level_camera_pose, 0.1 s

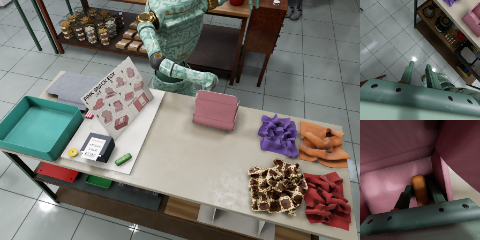R 133 1107 922, -7 97 -24, -96 0 28, 45. L 449 803 1512, 16 88 -45, -94 0 -34, 30. Base. Camera 1927, 0 78 62, 100 0 0
R533777481493597476404500528045 L612701628516588455406500466030 B500500500

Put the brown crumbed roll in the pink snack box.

R533775481
